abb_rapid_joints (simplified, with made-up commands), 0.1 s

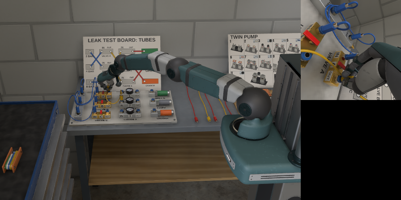R joints 49 82 27 27 -40, 593 -624 872, -15 -42 -90, 95 -30 -2, 2, tips 13 38 123, 23 51 124, 5 58 125. Torso joints 661. Base. Camera 478 1037 1797, -5 -85 -52, -100 6 0
MoveAbsJ [48.8,82.5,27.2,27.1,-40.5], v10, fine, tool0;
g_MoveTo 1.5;
Set_thumb [13.2,37.7,123.1];
Set_index [22.6,50.5,124.3];
Set_middle [5.3,57.9,124.6];
Set_torso [660.8];
Set_base [0.0,0.0,0.0];

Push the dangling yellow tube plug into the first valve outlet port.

MoveAbsJ [48.9,85.5,23.5,28.5,-40.5], v150, fine, tool0;
g_MoveTo 0.0;
Set_thumb [16.6,62.7,111.7];
Set_index [21.5,44.9,121.5];
Set_middle [5.0,40.7,115.7];
